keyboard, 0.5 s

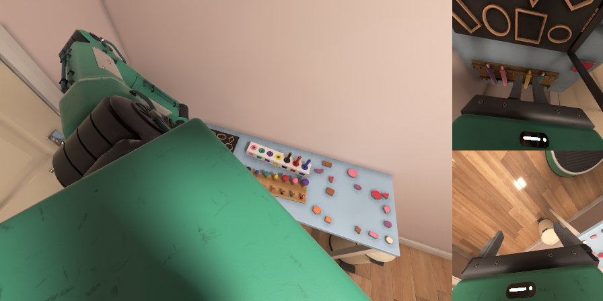R 624 608 -293, 0 100 0, -62 0 79, 110. L -291 794 611, -46 87 16, -35 -1 -94, 22. Base. Head 52 57. Camera 864, 0 84 54, 100 0 0

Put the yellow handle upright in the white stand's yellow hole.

L> a32 f10 w7 i2 j4
